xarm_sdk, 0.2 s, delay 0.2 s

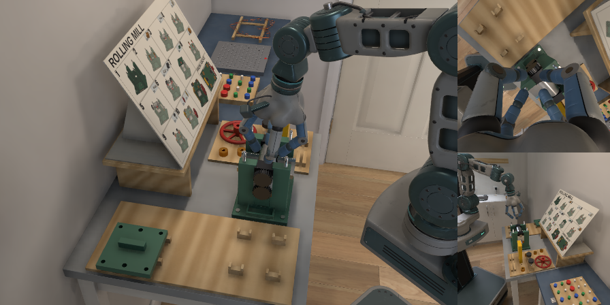R 373 258 205, 11 8 -99, 70 -72 2, 37, tips 0 -29 156, 28 0 155, 0 27 155, -28 0 155. Base. Camera -187 835 849, 60 -49 -63, -63 -77 0
arm.set_servo_cartesian([372.7, 257.7, 205.5, 178.6, -7.8, 44.3])
arm.set_gripper_position(196)
arm.move_thumb(0.0, -29.1, 155.8)
arm.move_index(27.5, 0.0, 155.2)
arm.move_middle(0.0, 26.9, 155.5)
arm.move_ring(-27.7, 0.0, 155.3)
base.move(0.0, 0.0, 0.0)

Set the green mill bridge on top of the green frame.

arm.set_servo_cartesian([393.1, 368.6, 196.0, 178.3, -5.5, 56.4])
arm.set_gripper_position(224)
arm.move_thumb(0.0, -31.2, 157.0)
arm.move_index(31.2, 0.0, 156.9)
arm.move_middle(0.0, 30.2, 157.1)
arm.move_ring(-30.9, 0.0, 157.0)
